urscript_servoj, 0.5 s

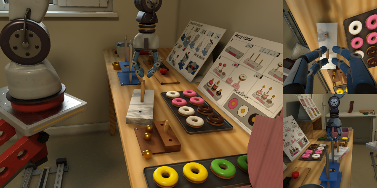R joints 30 14 133 1 33 25, 617 -191 137, 1 0 -100, 56 -83 0, 13, tips 19 -14 146, 18 14 146, -18 12 145, -18 -12 145. Torso joints 398. Base. Camera -20 -662 402, 72 56 -41, 62 -79 2
servoj([0.5278, 0.2387, 2.3192, 0.0090, 0.5768, 0.4415])
rq_move(229)
set_thumb([0.019, -0.014, 0.146])
set_index([0.018, 0.014, 0.146])
set_middle([-0.018, 0.012, 0.145])
set_ring([-0.018, -0.012, 0.145])
set_torso([0.398])
set_base([0.000, 0.000, 0.0000])

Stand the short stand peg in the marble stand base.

servoj([0.8647, 0.2780, 2.3214, 0.0066, 0.5390, 0.1068])
rq_move(224)
set_thumb([0.019, -0.016, 0.146])
set_index([0.018, 0.015, 0.147])
set_middle([-0.018, 0.016, 0.147])
set_ring([-0.018, -0.016, 0.146])
set_base([0.000, 0.000, 0.0002])
